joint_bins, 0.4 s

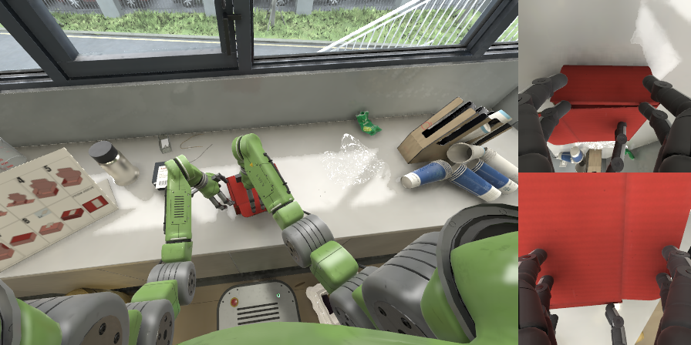R joints -22 -1 54 49 131 135 -40, 484 -28 96, -8 -2 -100, -97 -22 8, 126, tips 18 -74 146, 18 74 147, -18 74 147, -18 -75 147. L joints -2 2 18 88 162 123 -23, 503 81 79, 10 -42 -90, 98 22 1, 86, tips 19 51 147, 18 -51 147, -18 -51 146, -18 52 146. Torso joints 777. Base. Head -7 56. Camera 102 -8 812, 55 -7 -83, -13 -99 0

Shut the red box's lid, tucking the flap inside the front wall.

123 89 110 190 159 62 171 255 128 128 128 128 130 127 128 131 127 128 129 128 128 128 128 128 128 128 128 174 128 128 128 128 128 128 128 128 128 128 128 128 128 128 128 128 128 128
